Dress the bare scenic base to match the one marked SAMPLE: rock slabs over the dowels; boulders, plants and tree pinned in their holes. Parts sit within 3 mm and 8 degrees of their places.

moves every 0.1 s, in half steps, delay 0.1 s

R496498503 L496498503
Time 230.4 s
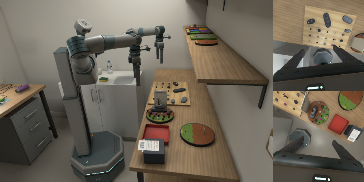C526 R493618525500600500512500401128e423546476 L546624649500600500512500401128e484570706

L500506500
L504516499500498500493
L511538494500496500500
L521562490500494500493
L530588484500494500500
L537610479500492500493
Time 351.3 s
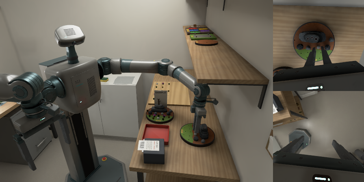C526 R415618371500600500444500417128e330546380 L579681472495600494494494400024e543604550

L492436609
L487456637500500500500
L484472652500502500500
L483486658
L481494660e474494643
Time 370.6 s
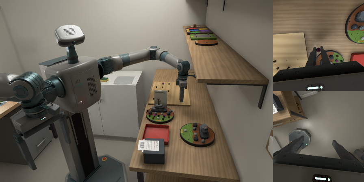C526 R415618372500600500444500417128e330546380 L574671542499600501488501401019e529596617

L511514343498504498500
L503512343
L497512344
L489514343500502498500e530508356
L483516344e521504354
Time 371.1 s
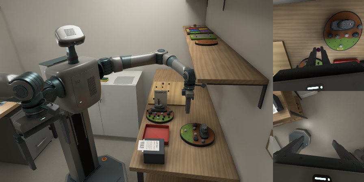C526 R415618372500600500444500417128e330546380 L576675509499600500486500401019e540596589

L478522350
L475526358
L474530375
L476534397
L480536426
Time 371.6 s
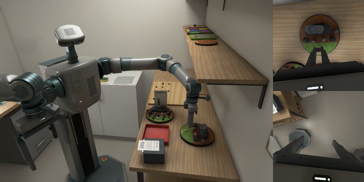C526 R415618371500600500444500417128e330546380 L571680478500600501486501401019e543599559

L488532456
L492526479
hold
hold
hold
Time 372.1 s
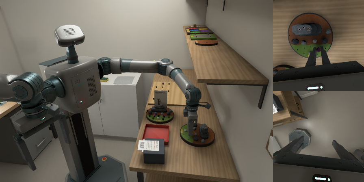C526 R415618372500600500444500417128e330546380 L569686470500600501486501401019e542603549

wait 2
L501500504
L501504504
L501506504e499500494
L498510502
L498510502
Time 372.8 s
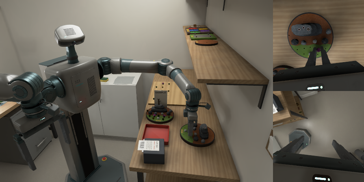C526 R415618372500600500444500417128e330546380 L570687470500600500486500401019e542603549

L498510502
L498512502
hold
L498506502
hold
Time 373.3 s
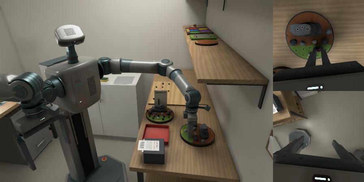C526 R415618372500600500444500417128e330546380 L569690470500600500486500401019e542604549

hold
hold
L500498502498500500506
hold
hold
hold
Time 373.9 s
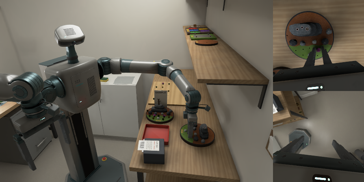C526 R415618372500600500444500417128e330546380 L569690470500600500486500401025e542604549

L498494502
L498482502
L499466504
L500438508
L501416516
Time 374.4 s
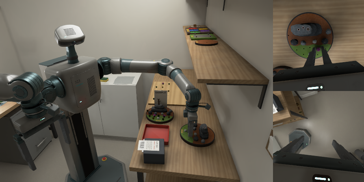C526 R415618372500600500444500417128e330546380 L570687470500600500486500401025e542603550

L505408540e503448538
L509414571
L514436609
L517456635500498502500
L518480651500496502500
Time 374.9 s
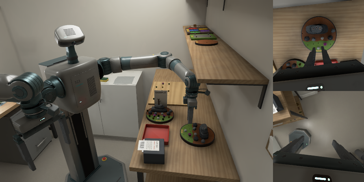C526 R415618371500600500444500417128e330546380 L571670483500600500486500401025e543594561

L516494658500494500500e487500635
L512508661502494500500e479500634
L508514659502494500500
L501516658502494502500
L497516659500494502500
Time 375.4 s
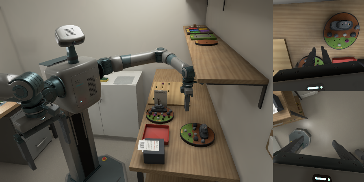C526 R415618372500600500444500417128e330546380 L574670516501600500490500401025e540593591

L491518658500494502500
L483518658500494500500
L474518655500494500500
L466516655502494500500e427510618
L453516651502494500500e420508613
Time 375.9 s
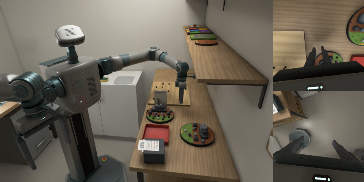C526 R415618372500600500444500417128e330546380 L572674549500600499494499400025e528597619

L442516645502494502500
L426518638500494502500
L412518628500494502500
L393518614
L380518598500496500500
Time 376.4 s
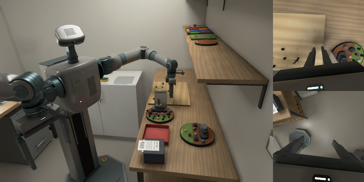C526 R415618372500600500444500417128e330546380 L558678579500600500498500400025e508600644

L372520577e382516577
L371520559500496500500e390512565
L383522538e409514548
L401522523
L429522511
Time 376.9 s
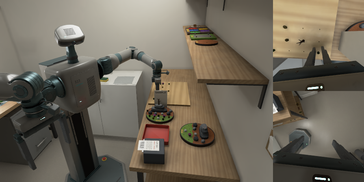C526 R415618372500600500444500417128e331546380 L532683593501600500501500400025e483603660

L454520505
L476514502500500502500
hold
hold
hold
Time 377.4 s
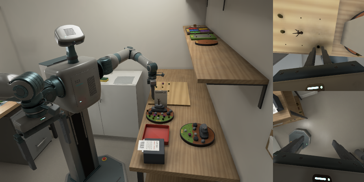C526 R415618372500600500444500417128e331546380 L524686594500600500501500400025e477603663

L500504500
L502510500500500500497
L506516501
L506518501
L506516501
L502512500
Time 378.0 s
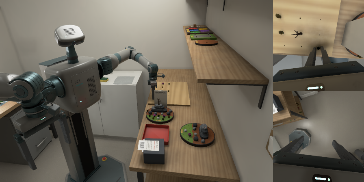C526 R415618372500600500444500417128e331546380 L526689594500600500501500400022e479603662

L500506500
L500502500500500500497
L500500500500500500496
hold
L498498500500500500497
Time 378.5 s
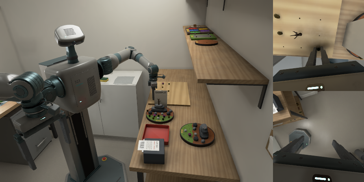C526 R415618372500600500444500417128e331546380 L526691594500600500501500400018e480603662

hold
L498498500500500500497
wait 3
L498496500
L498492500
L498484500
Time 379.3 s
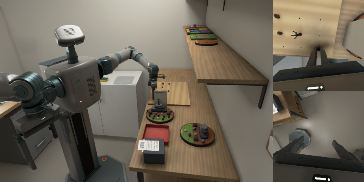C526 R415618372500600500444500417128e331546380 L526690594500600500501500400014e480603662

L500478500
L512468500
L531460494
L568458483
L598460471
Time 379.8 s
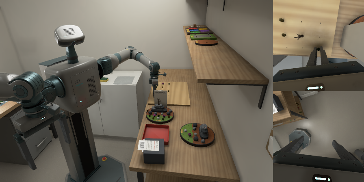C526 R415618372500600500444500417128e331546380 L529685593500600500501500400014e480603662

L621468453
L629476437
L623482416500502498500
L614486401
Re504500499 L598490384e616484395
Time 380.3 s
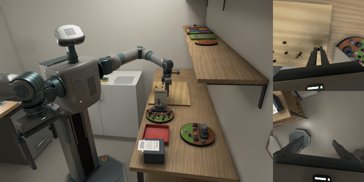C526 R416618372500600500444500417128e331546380 L555679581499600500500500400014e501601650

L586492372500502498500
L570490363
L557490357502502498500
L541492352500502498500
L532492347500502498500
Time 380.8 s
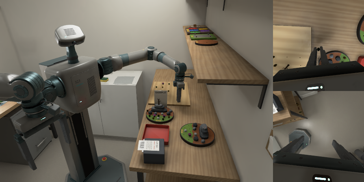C526 R415618372500600500444500417128e330546380 L572678553499600500499500400014e524598626

L522492347e567490367
L513490345500504498500
L507490344
L501492343
L495496344
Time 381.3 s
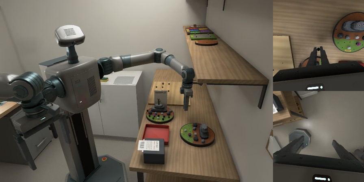C526 R415618372500600500444500417128e330546380 L576676520499600501497501400014e538596598

L491502347498502498500e526498359
L487510354
L485520365
L485532387
L488540415
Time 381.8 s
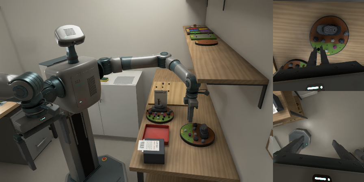C526 R415618372500600500444500417128e330546380 L574679489500600500496500400014e543597569

L492540449
L495534474
L499520492
hold
hold
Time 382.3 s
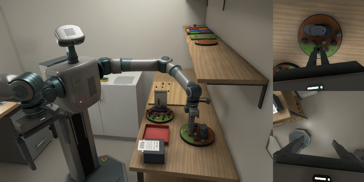C526 R415618372500600500444500417128e330546380 L573686479500600500496500400014e543602558

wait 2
L498500502
L499502504
L499506504
L501508504
L500510502
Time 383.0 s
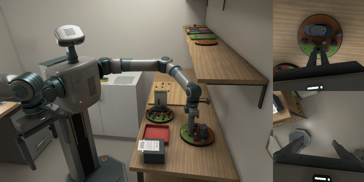C526 R415618372500600500444500417128e330546380 L573687479500600500496500400014e543602558

L500512502
L498512500
L498510502
L498506502
hold
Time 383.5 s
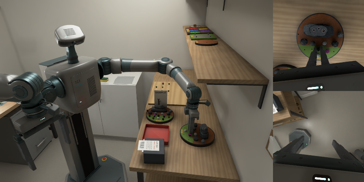C526 R415618372500600500444500417128e330546380 L573689479500600500496500400014e543604558

L498500502
hold
hold
L498498502500500500505
hold
hold
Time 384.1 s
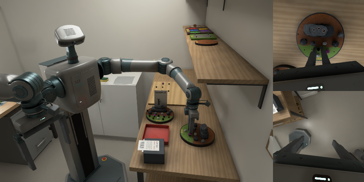C526 R415618372500600500444500417128e330546380 L573690479500600500496500400019e543604558

hold
L500490502
L500476502
L499454506
Re506496499 L499432514e500462512
L500420541500502500500e501456538
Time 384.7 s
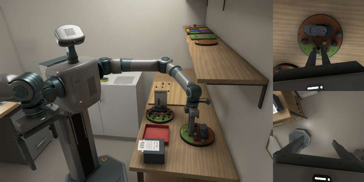C526 R415618372500600500444500417128e330546380 L573685480500600500496500400019e543603558

L502420577500504500500e499452571
L503434615500506500500
L504452642500508502500
L501470657500510502500
L498484661500514502500
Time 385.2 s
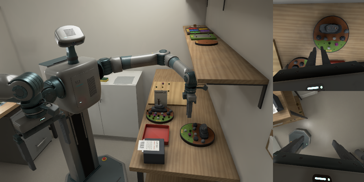C526 R415618372500600500444500417128e330547380 L574671499501600500492500400019e543594575

L494492662500516500500e465498639
L490496663502520500500
L486498663502522502500
L484500662502524502500
L482502662500524502503
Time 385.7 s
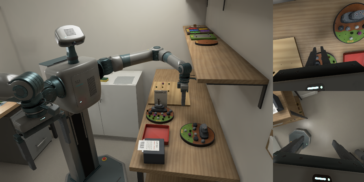C526 R415618372500600500444500417128e330546380 L572670537500600500477500403019e532595612

L477500661500524500500
L473500660500524500500
L469500659502526500500
L465500659502526502500
L463500658502526502500
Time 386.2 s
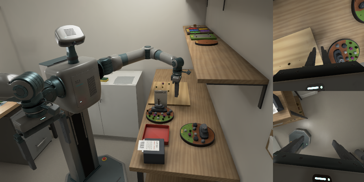C526 R415618372500600500444500417128e330546380 L568670568500600500461500408022e518598633

L458500656500524500503
L456500657500524500500
L452500658502524500500
L450498654502526500500e389522568
L447498652502524500500e389522562
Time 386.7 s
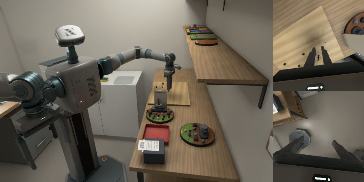C526 R415618372500600500444500417128e330546380 L559671601500600499445500417025e495602654

L443500651500522500500e390524553
L439506650500520502500e389520547
L436510648502516500500e393520538
L436520644502514500500e398520531
L438532634502510500500e401514527
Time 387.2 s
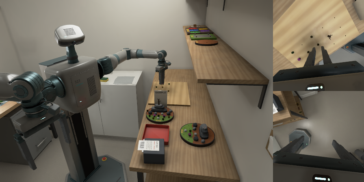C526 R415618372500600500444500417128e331546380 L547672633500600499433500426025e471606665

L444548614e418512519
L455558588502504500500e441514511
L470558557
L483550530
L490534512
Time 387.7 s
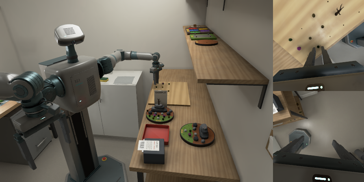C526 R415617372500600500444500417128e331545380 L537683653500600500430500429025e455610669

hold
L496504503
L498500500500500500500
L498498500
hold
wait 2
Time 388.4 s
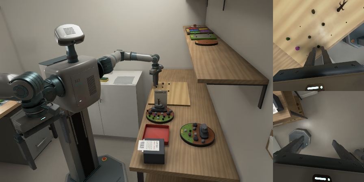C526 R415618372500600500444500417128e331545380 L537686654500600500430500429025e454610669

L498496498
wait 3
L500504498
L501512496500500500497
L503518493
L503518493
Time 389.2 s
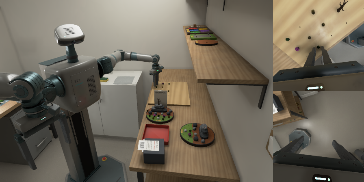C526 R415618372500600500444500417128e331545380 L537687653500600500430500429022e454610669

L503514495
L502510498
L500506498
L500502498500500500497
hold
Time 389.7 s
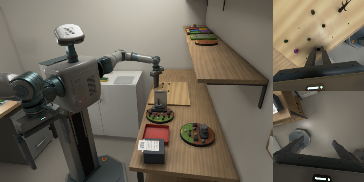C526 R415618372500600500444500417128e331545380 L538690653500600500430500429019e456610669

L498498500500500500497
hold
L498498500500500500497
hold
hold
L498496500
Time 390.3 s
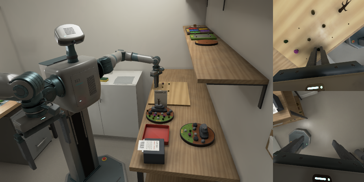C526 R415618372500600500444500417128e331545380 L538690652500600500430500429015e456610669

L496492501
L496486501
L498478498e496506501
L499460496
L504444489
L513426469
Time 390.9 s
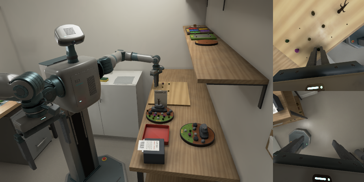C526 R415618372500600500444500417128e331546380 L538687652500600500430500429015e456610669

L524418443
L538426407e563490486
L547444381
L552468364
L552486356
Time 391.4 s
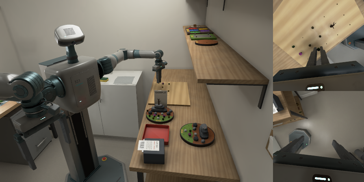C526 R415618372500600500444500417128e331546380 L544673639500600500430500429015e464608667

L549498352
L549506350498502498500
L545510351
L543512351
L541512350500502500500
